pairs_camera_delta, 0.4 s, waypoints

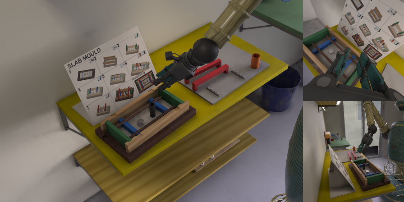R 39 -76 1508, -61 40 69, 33 -66 67, 31. Base. Camera 1141, -7 -73 -68

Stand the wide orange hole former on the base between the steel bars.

position x=+123 y=-56 z=+58 rotation rx=+1.1 ry=+18.0 rz=+15.8 grip=+16 | base forward=+0 left=+0 turn_left=+0.0
